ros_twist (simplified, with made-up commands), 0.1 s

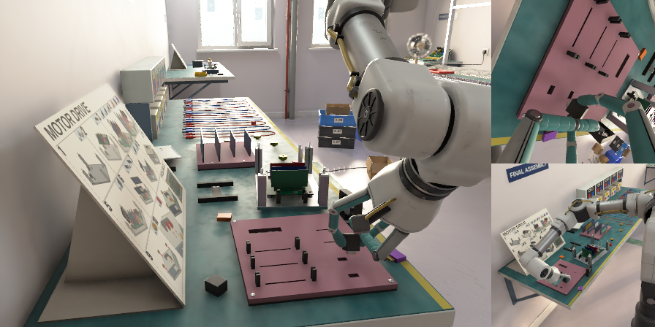R 465 -38 50, -1 -63 -77, -15 -76 63, 31, tips 0 34 176, 15 5 199, -15 6 199. Base. Camera 762 423 361, -25 -91 -32, -96 27 -1

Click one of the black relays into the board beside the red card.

twist: {linear: {x: 0.010, y: -0.011, z: -0.054}, angular: {x: -0.22, y: -0.07, z: 0.02}}
gripper: {position: 0.017}
thumb: {thumb_x: 0.000, thumb_y: 0.000, thumb_z: 0.000}
index: {index_x: 0.000, index_y: 0.000, index_z: 0.000}
middle: {middle_x: 0.000, middle_y: 0.000, middle_z: 0.000}
cmd_vel: {linear: {x: 0.000, y: 0.000}, angular: {z: 0.00}}
